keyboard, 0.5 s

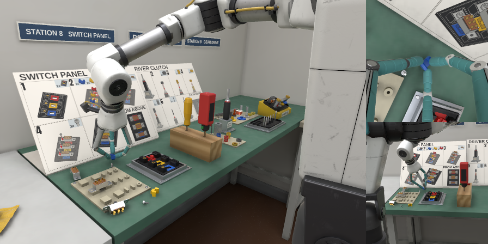R -215 347 733, -15 89 43, 67 -22 70, 12, tips 0 -14 199, 9 6 198, -11 7 199. Camera 377, 1 30 95, 100 -4 0

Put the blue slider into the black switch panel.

> d35 r28 s11 k3 e12 x12 middle 0 -1 0
